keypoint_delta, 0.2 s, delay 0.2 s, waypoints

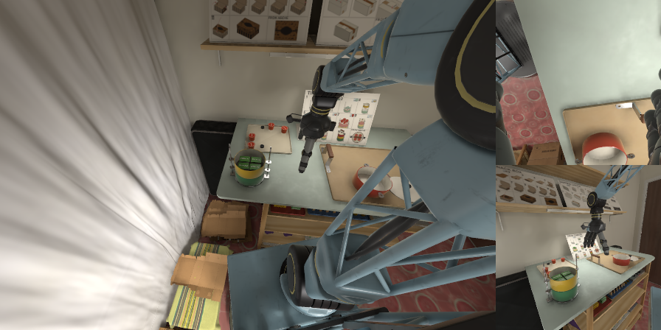R 238 472 501, -1 100 0, 33 0 94, 152, tips 0 -99 172, 30 97 174, 0 97 175, -30 97 175. Base. Camera 697, 0 74 67, 100 0 0

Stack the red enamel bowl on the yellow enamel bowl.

R605520492470501516536500484t500501500i500499500m500500500r500501499 B500500499
